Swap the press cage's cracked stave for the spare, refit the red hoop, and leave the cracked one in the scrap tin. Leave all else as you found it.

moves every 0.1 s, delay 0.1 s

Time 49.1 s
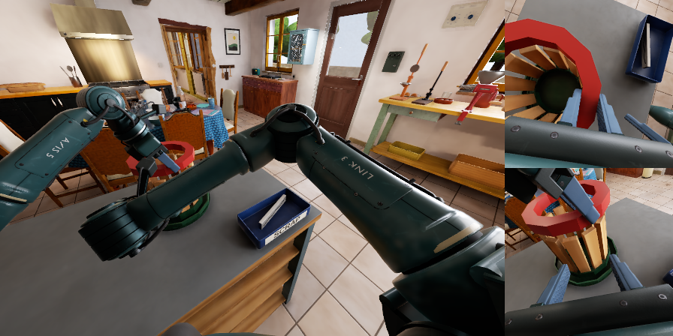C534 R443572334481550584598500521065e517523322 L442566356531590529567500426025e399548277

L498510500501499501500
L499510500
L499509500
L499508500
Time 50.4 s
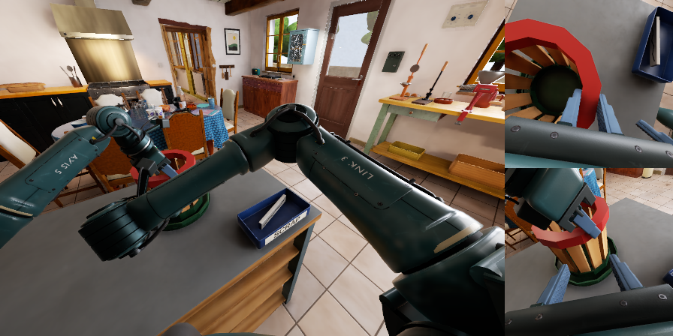C534 R443572334481550584598500521065e517523322 L441575356531591529568501427025e398553275

L499503500
L499502500
L500502500500500500518
hold
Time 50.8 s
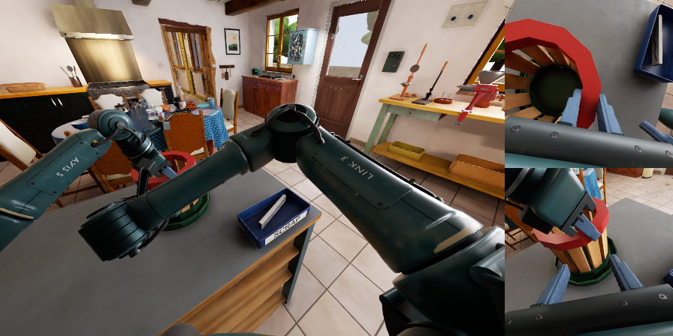C534 R443572334481550584598500521065e517523322 L441576356530591529568501427026e398553275

hold
hold
L499499500
L498494498
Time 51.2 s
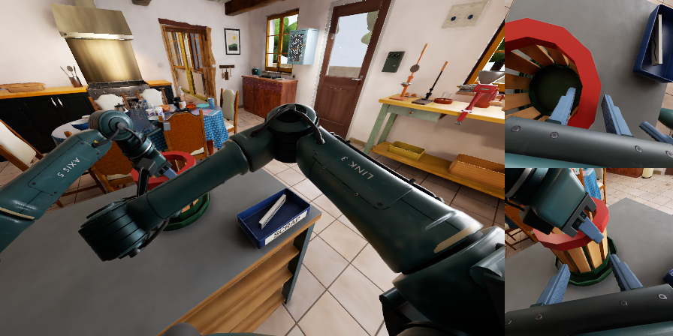C534 R443572334481550584598500521065e517523322 L441576356531591529568501427043e398553275

L496488496500500500521
L494482494
L492477492
L490471490
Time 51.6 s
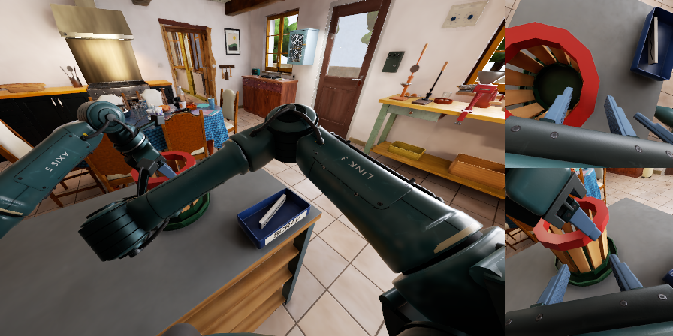C534 R443572334481550584598500521065e517523322 L438569353531591530568501427062e396550274

L489468489e495488498
L490470490
L492474491
L494481493
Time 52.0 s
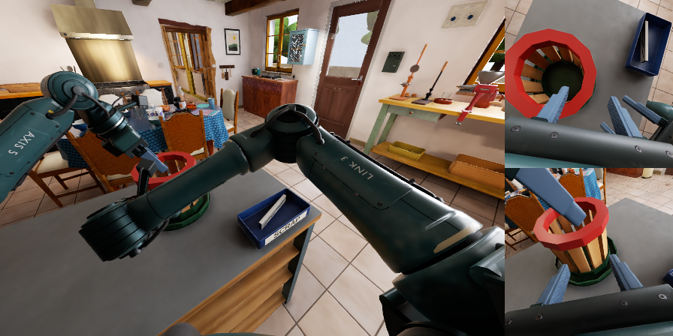C534 R443572334481550584598500521065e517523322 L434556349531591529568501427064e394545273

L496488496
L498495498
hold
hold
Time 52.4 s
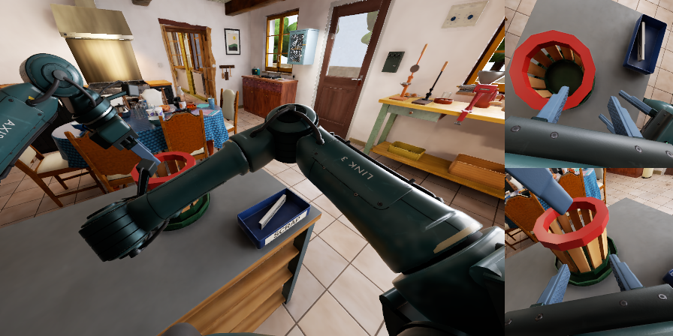C534 R443572334481550584598500521065e517523322 L433553348531591529568501427064e393543273

hold
hold
hold
hold
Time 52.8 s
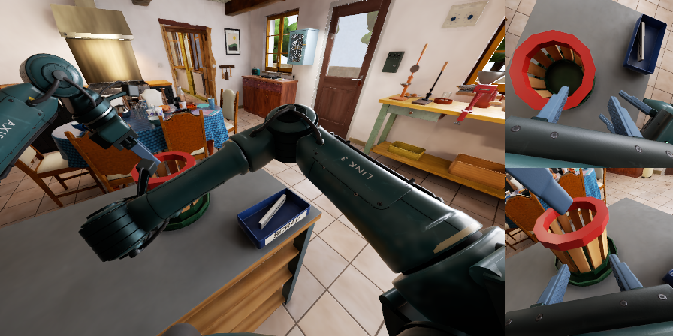C534 R443572334481550584598500521065e517523322 L433553348531591529568501427064e393543273

hold
hold
hold
hold
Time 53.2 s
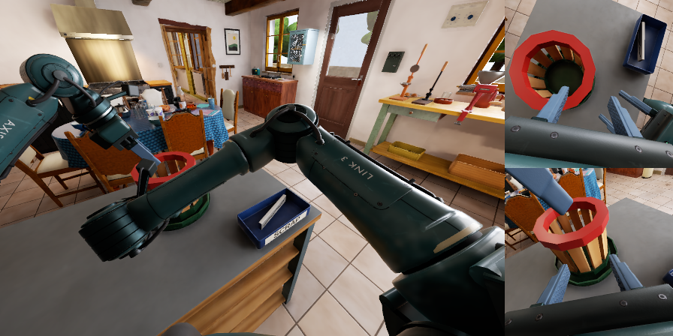C534 R443572334481550584598500521065e517523322 L433553348531591529568501427064e393543273

done
